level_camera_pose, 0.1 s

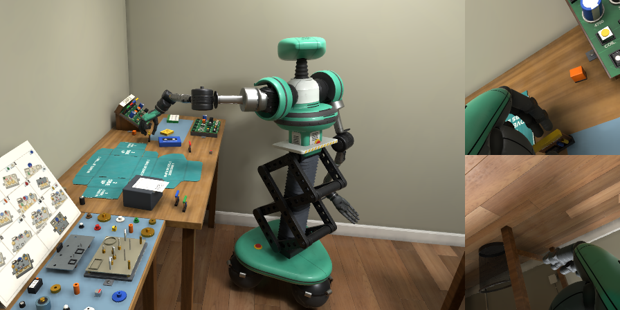R 742 1095 1723, 39 1 -92, 61 75 26, 96, tips 15 -12 123, 21 106 124, 4 106 125, -13 107 122, -28 104 102. L -385 700 1790, 0 100 -1, 99 0 17, 24, tips 15 -27 124, 24 -66 125, 7 -66 126, -10 -40 66, -22 -39 59. Base. Camera 1546, 3 41 91, 100 -7 0
R685774681539501408561575526096t500500500i500500500m500500500r500500500l500500500 L404675698500600499599500517024t500500500i500500500m500500500r500500500l500500500 B500500500

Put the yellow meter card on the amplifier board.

L404675697500600499599500517014t500495500i500505500m500506500
